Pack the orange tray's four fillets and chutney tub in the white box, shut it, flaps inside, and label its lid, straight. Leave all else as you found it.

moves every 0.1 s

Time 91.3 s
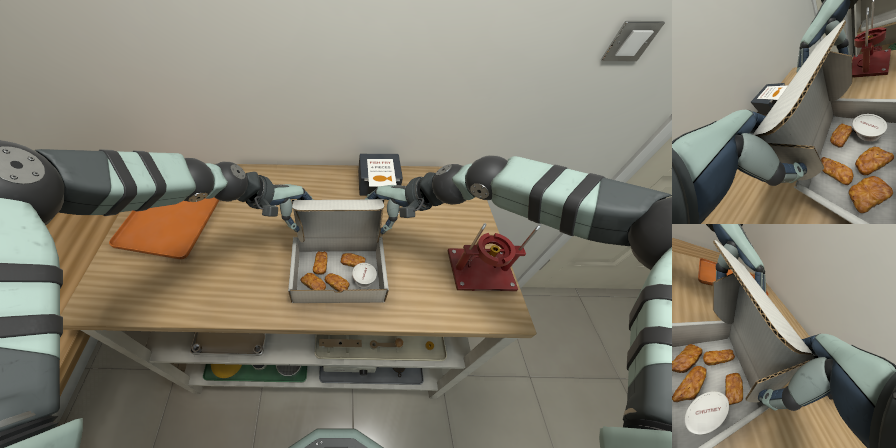C552 R520637359467593484448497585046t513510605i518569606m504569605r489570602e590568294 L479639360532593482443504418036t512486604i517437605m503438605r490443602e419554299 E500552

R499502494506498500500 L500502495507500499500
R499504490511498500500 L500503491512500499500
R499505487515499500500 L500504487515500499500
R499505485517499500500 L500505485517500499500
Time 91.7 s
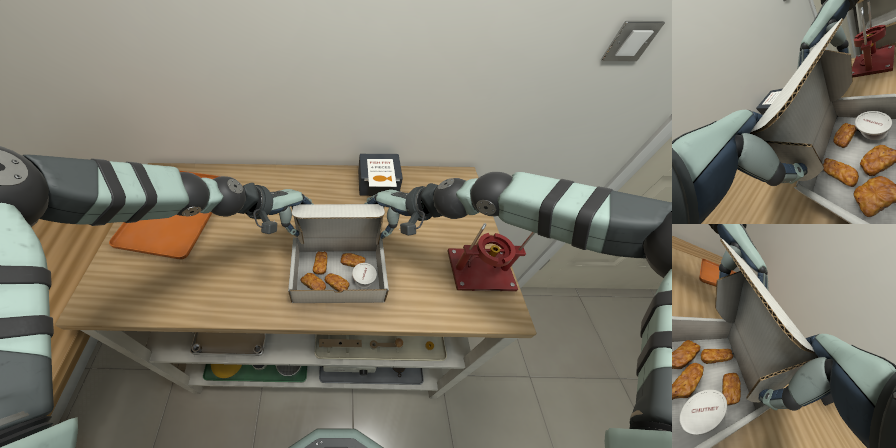C552 R520639356468595497446484583046t512510604i518569606m504569605r489570602e595570291 L479640358533594496443516419036t512486604i517437605m503438605r490443602e415554297 E500552

R499506484518500500500 L500507485518500499500
R499507485519500500500 L500508485519501499500
R499508486519500501500 L500509486519501499500
R499509486518499501500t502501500 L501510486519500499500
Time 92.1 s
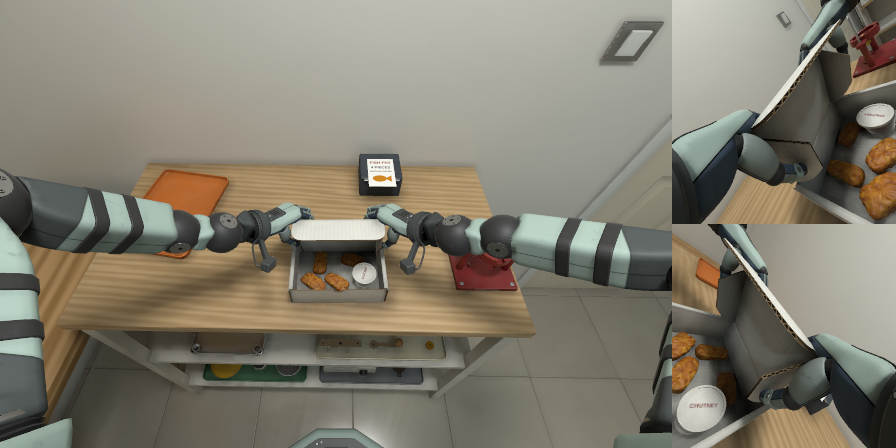C552 R520641352468592522446463575045t512511604i518569606m504569605r489570602e602575286 L479643353534592521443538427037t512487604i517436605m503438605r490443602e410558296 E500552

R499510486518499500500e508527490 L501510487519500499500
R499511487519500500500e506527491 L500511487519500499500
R499512488519500500500t502501500e501528494 L501511488519500499500
R499512489518500500500t502500500 L501512489518500499500
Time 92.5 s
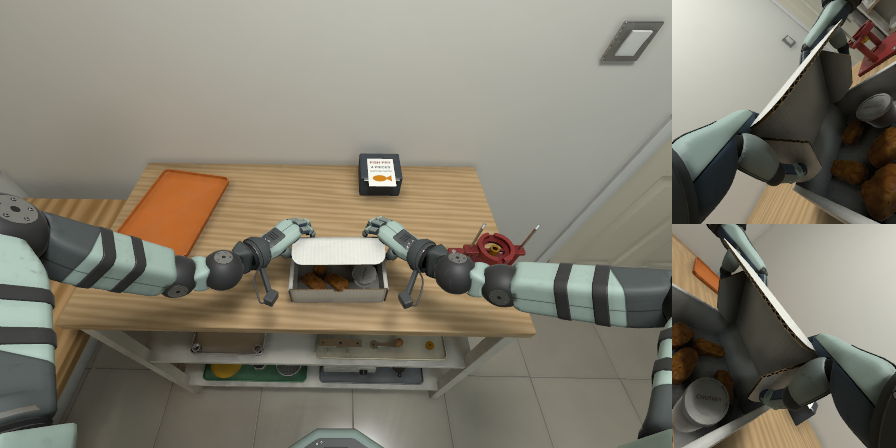C552 R520645348468583546446444563046t512511604i518569606m504569605r489570602e604586283 L479646349534582545444556440037t512487604i517436605m503438605r490443602e407570297 E500552

R499512490518500500500 L500512491518500499500
R499511492515499500500 L500511492515500499500
R499508494512499500500t503500500 L501508494512500499500
R499505496508500501500 L501505496508500500500
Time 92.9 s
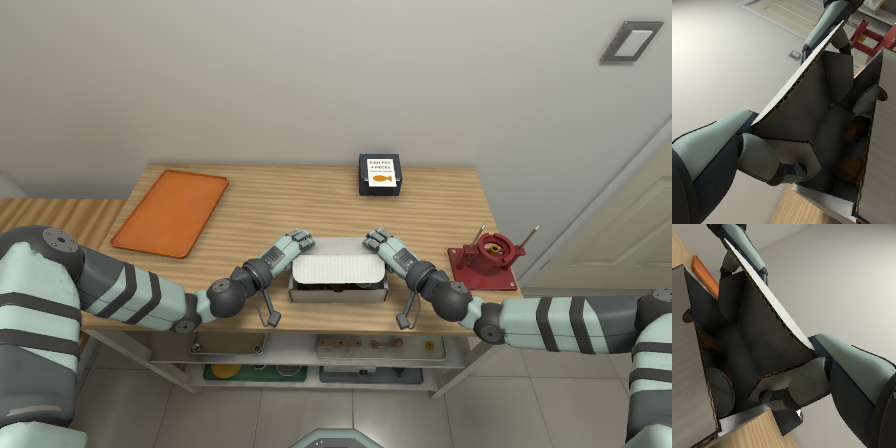C552 R520649345468571562445432549046t512510604i518569606m504569605r489570602e603595281 L479650346534571561444568452037t512487604i517436606m503438605r490443602e408584297 E500552

hold
hold
hold
L488497496498498500500t501499500i500501500
